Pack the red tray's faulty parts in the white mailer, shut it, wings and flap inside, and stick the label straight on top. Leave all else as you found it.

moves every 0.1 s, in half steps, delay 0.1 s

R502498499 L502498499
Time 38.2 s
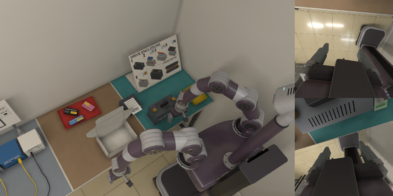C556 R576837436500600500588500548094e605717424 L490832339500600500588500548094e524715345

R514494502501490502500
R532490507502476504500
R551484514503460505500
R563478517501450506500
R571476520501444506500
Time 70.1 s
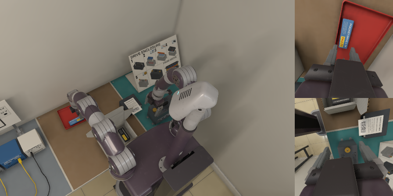C556 R534819441486599490441500581094e559701416 L418854445500600499443501582041e449752402

hold
L499502498
L500518500
L502534499500502500500
L501536497
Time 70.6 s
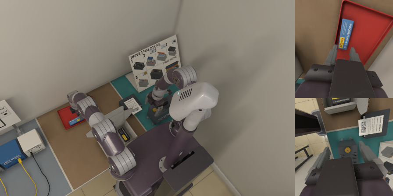C556 R534819440486598490441500581094e559701416 L418857445500600500443500582041e449754402

L501528497
L501522497
L502518499
L502510499
hold
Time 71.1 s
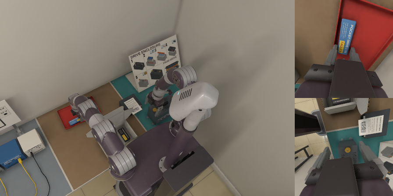C556 R534819440486598490441500581094e559701416 L418864445500600500443500582041e448761403

hold
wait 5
L501496497
hold
hold
hold
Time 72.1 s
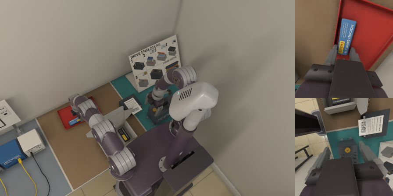C556 R534819440486598490441500581094e559701416 L418864445500600500443500582041e448761403

L501500497500500500460
hold
hold
L501498497
L501480497
L501458497500502500500
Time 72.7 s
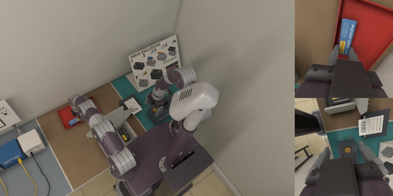C556 R534819440486598490441500581094e559701416 L418864445500600500443500582033e448761403

L501432491500504500500
L503422476500506500500
L505440442500514500500
L507468410497524499500
L508484393497528499500
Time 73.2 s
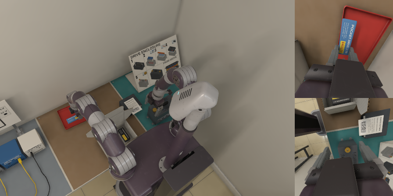C556 R534819440486598490441500581094e559701416 L418850439499600501448499586033e449744399

L508486391497530499500
L510488390497530499500
L511488390498530501500
L516488390498536501500
L523486392497542499500
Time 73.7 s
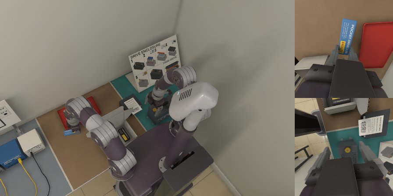C556 R534819440486598490441500581094e559701417 L420846410499600501473499596033e446729386

L533486397497550499500
L541484403498556501500
L548484414498562501500
L556486426497562499500
L567486441497562499500
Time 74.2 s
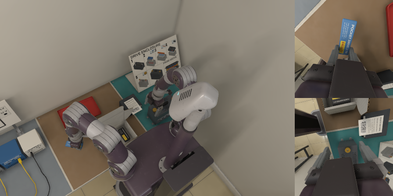C556 R534819440486598490441500581094e559701417 L429843385499600501521500598033e446719373

L579488458500560500500e539480486
Re500498500 L593492490500552500500e550488512
L602496516499542498500e558494536
Re497498503 L600500538498530501500e567498548
Re498500501 L597506547498520501500e575506552
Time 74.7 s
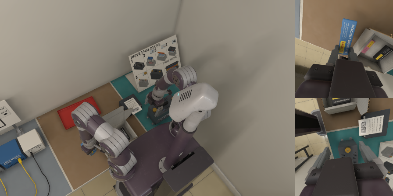C556 R534819440486599490441500581094e559701417 L451841378500600500565500576033e457715372

L592506553499518498500
L589502558501518497500
L589498558501516497500
L586498559501516497500
L572498551501512497500
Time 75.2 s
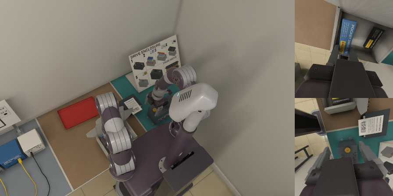C556 R534819440486599490441500581094e559701417 L476843391499600499577501563033e478717388

L554498540501510497500
L529496525
hold
hold
hold
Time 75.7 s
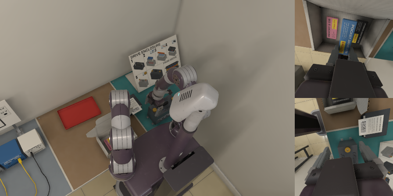C556 R534819441486598490441500581094e559701417 L488843399500600500582500557033e489717391

hold
hold
L500500500
hold
L500500500
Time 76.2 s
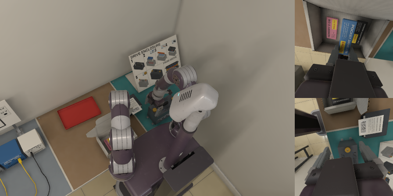C556 R534819441486598490441500581094e559701417 L488843400500600500582500557033e488717391

hold
hold
L497516499
L494536502
L495554504
L495564504
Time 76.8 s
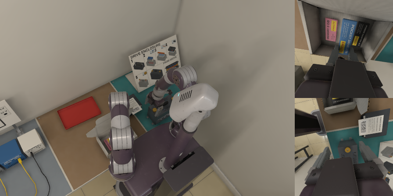C556 R534819440486598490441500581094e559701417 L487848401500600500582500557033e488721392

L497564499
L499558498
L499546498
L499532498
L499516498
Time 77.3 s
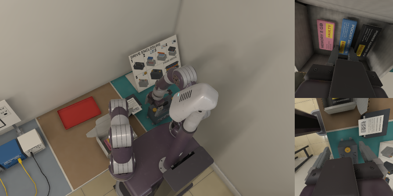C556 R534819440486598490441500581094e559701417 L486864401500600500582500557033e487737393

hold
hold
hold
L502502499500500500510
L502502499500500500509
hold
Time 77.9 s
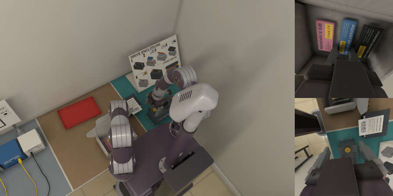C556 R534819440486598490441500581094e559701417 L486865401500600500582500557043e487739392

hold
L500484500
L499460498
L497434499
L492412500
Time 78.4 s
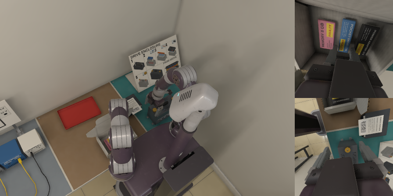C556 R534819441486598490441500581094e559701417 L486860401500600500582500557042e487736392

L479402498500508500500
L462402491502520499500
L448418483504536499500
L444436474506552500500
L444450469506560500500
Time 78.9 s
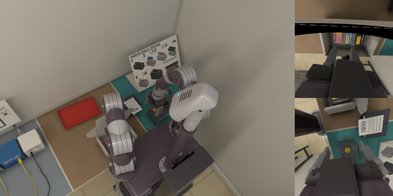C556 R534819441486598490441500581094e559701417 L477836399501600503592498540042e482713384

L446456469506564500500
L448458468504564501500e480474443
L448458468504564501500e478470457
R487496500500500500488e501498502 L447458471506564500500e475470468
R465492501e499502496 L448460468506564500500e475472472
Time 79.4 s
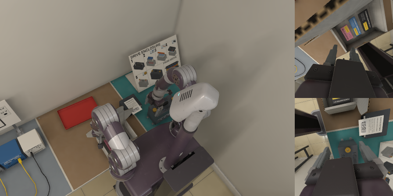C556 R534819440486598490441500581089e558701418 L463824392505599509598496483042e477705365

R442486501500502500479 L446460475506564500500
R421482502 L445462486506564498500
R409480503500502500480 L442468510506562500492
R407480504 L442476541504556501500
R415482504499502503489 L449484558504546501488
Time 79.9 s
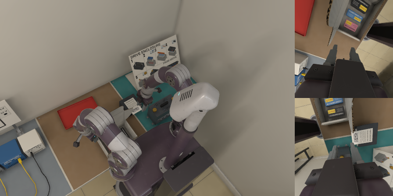C556 R515815441487599490442500582041e551701417 L449815390512599511573499432034e472701358

R434486504 L465490555504532499500
R459490502 L480494538503518501500
R483494499 L494496514
hold
L503498497
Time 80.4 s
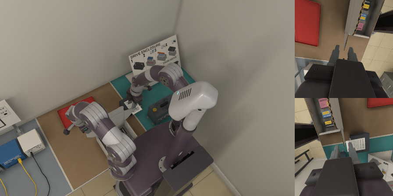C556 R503813442486599490443501582030e544702418 L442813400514599509557500418030e466703365

hold
hold
hold
R501498497 L502498499
hold
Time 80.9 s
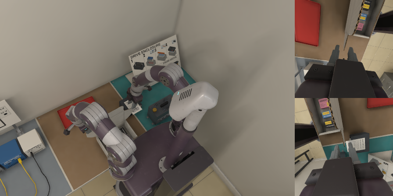C556 R503813442486598490443500582030e544702419 L442813400514599510557500418030e466703365

R501498497
hold
hold
hold
R501498502 L501498502 B499501500
R499498504 L499498504 B497501500
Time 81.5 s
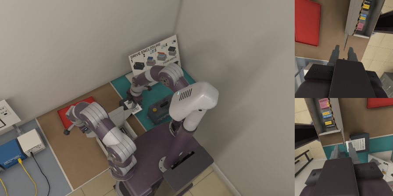C556 R503813442486598490443500582030e544702418 L442813400514599510557500418030e466703365

R500498506 L500498506 B496501500
R500498508 L500498508 B495502500
R498498513 L498498513 B493503499
R495500516 L497498516 B491504499
R495500516 L497500516 B490504499
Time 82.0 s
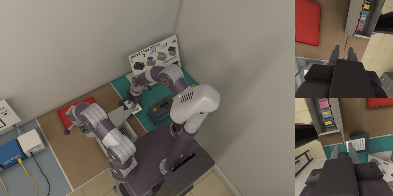C556 R503813442486598489443501582030e544703417 L442813400514599510557500418030e466704364

R495498518 L495498518 B490504499
R495498523 L494498521 B489504499
R495498525 L495498523 B488505500
R494498527 L493498525 B487506500
R493498525 L493498525 B486506499
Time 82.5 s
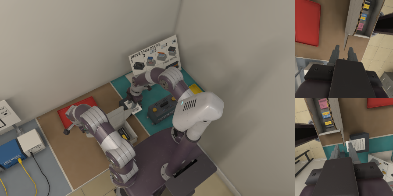C556 R503813442486598489443501582030e544705415 L442813400514599509557500418030e466706361

R491498526 L494498527 B485506499
R493498530503498501500 L494498527502498499500 B485506499
R493498532 L495500529 B485506499
R493498532 L491498532 B484506499
R491498530500500500500 L493498530 B484506499
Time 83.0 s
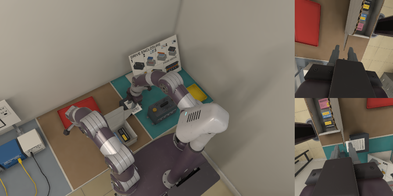C556 R503813442486598490443500582030e544707411 L442813400514598510557500418030e466708358

R490498528 L494498527 B484506499
R493498530 L493498530 B484506499
R493498530 L493500530 B485506499
R493498530 L494500527 B486506499
R492500528 L492498526 B486506499
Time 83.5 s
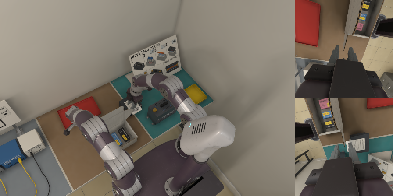C556 R503813442486598490443500582030e545710408 L442813400514598510557500418030e467712354

R494498525 L494498525500498500500 B486506499
R495498523 L495498523 B487505499
R495498523 L494498521 B488505499
R495498523 L496498520 B489505499
R494500519500498500500 L496500518 B490504499
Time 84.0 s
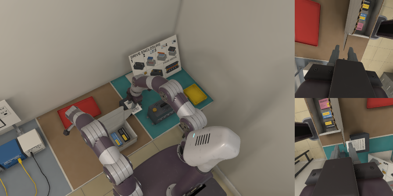C556 R503813442485598490443500582030e545713404 L442813399514599509558499418030e467715351

R495498516 L495498516 B491503499
R498498513 L498498513 B492503500
R499498511 L499498511 B494503500
R500498506 L498498507 B495502500
R498498507 L498498507
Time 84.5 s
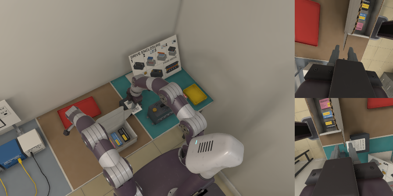C556 R503813441486598489442501582030e545716402 L442813399514599510557500418030e467717349

B498501500
hold
hold
hold
hold
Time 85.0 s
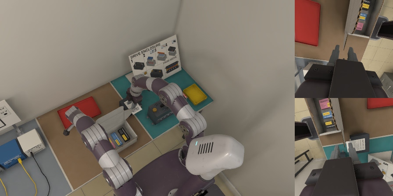C556 R502813441486598489443500582030e545716402 L441813399514598510557500418030e468717348

R502510499 L510512499
R500524500500500500497 L518526498500500500497
R497538499 L516540499
R496544495502502499497 L511544501500500500497
R496540493 L507540502
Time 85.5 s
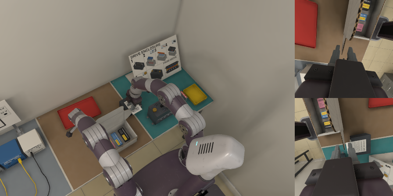C556 R502819441486598489443501582024e544719403 L444819399514598509557499418024e468720350

R496528495501500502497 L504528501503500501497
R500514494501504502500 L506514498503494501500
R504506492500512500497 L507504496500488500497
R505500490500524500500 L509500491500478500500
R506498487500534500497 L509500489500466500497
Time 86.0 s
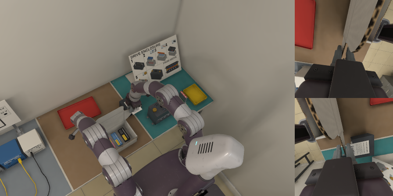C556 R501825440485598491448500586018e543723404 L445825400514598511562500422018e467723351

R508498485500540500500 L511498488500458500500
R507498483500546500497 L515496489500456500497
R506498481500548500500 L517498488500452500500
R504498480500550500497 L518498490500450500497
R502498480500552500500 L520498491500448500500
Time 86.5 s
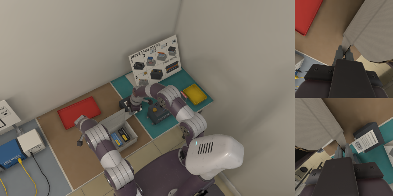C556 R503825436483598498486500599009e544719400 L448825397508598516588500453010e470719349

R501498478500552500497 L520498491500448500497
R499498479501552502500 L522498495500448500500
R498500482501552502503 L520498496500448500500
R494498483500554500500 L520498497500446500500
R494498481500556500500 L522498501500446500500
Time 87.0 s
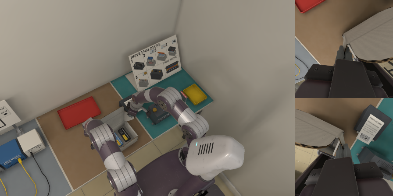C556 R502825431484598506534499594006e543715395 L453825395499598518600501499007e475715348

R492500482501554502497 L522500503500446500500
R491500480499552504500 L524500503504448501500
R491502480501550508500 L526502502506452500500
R494502481499546511500 L523502501509456497500
R496504480499536515500 L522504497514464497500
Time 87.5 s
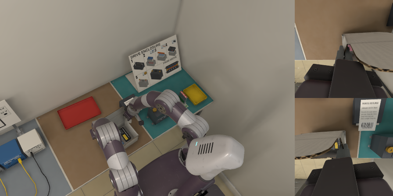C556 R500826426485598515574501568002e541713390 L459825396490598519589500546007e481713349

R497506480501528521500 L520508496518474498500
R503510478506516523507 L520510489523484501500
R508514479509508522500e504500494 L518514485525492506500e512510479
R510516480514502523507 L515516482527498510500
R509518476516502524500 L519518481527500512500
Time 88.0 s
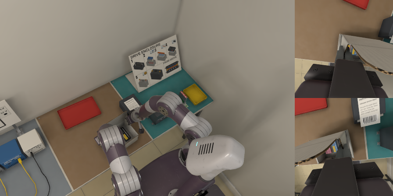C556 R501828422470592525582512556005e543713387 L462828394483592537580491559008e484713346

R506520475520502521507 L520522483526500515500
R510522478525504517500 L515522482525498517500
R511522482532506515500 L513524481523496520500
R510524484535506511500 L511524484522496522500
R509522489535508510507 L510524484520494523500
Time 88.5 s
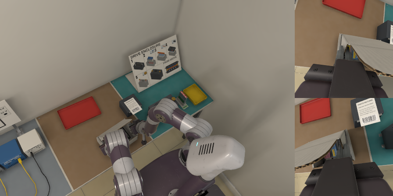C556 R503834417458577548583511555004e540719383 L466833390466576556580492559007e488721346

R507520489532508508500 L508520487520494521500
R506512492521506506507 L505514490
L504504494503500503500
hold
L502500499
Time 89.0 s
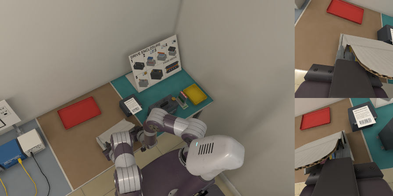C556 R505837416457564563585505553003e532731377 L467837388455564563579495561007e493732350

hold
hold
L502500499498500501510
hold
hold
hold
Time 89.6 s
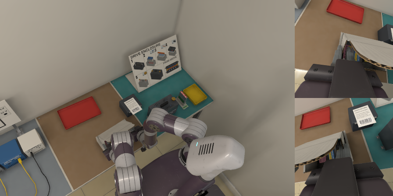C556 R505837415457565563585505553003e532730377 L467837388455565562579495562017e494732350

L507494489
L520484470
L520480460503512508512
L507482458504534518500
L492488463502552527515
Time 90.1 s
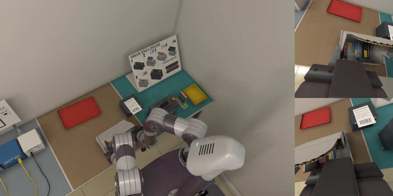C556 R505837415457565563585505553003e532730377 L470834382457562565583498556029e495730348

R500498500 L480492471504562532500e388528461
L477494482506568536512e369530449
Re497502499 L480494492506570536500e384522429
L485492501508570535511
L493492504506570536500
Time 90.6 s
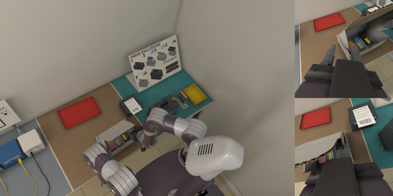C556 R505837416457565563585505553003e532730377 L465833377484551585596526502063e469735335

L497494511506570538511
L500496519506570538500
L501498523504568537510
L504500524503566535500
L507504527503556528503
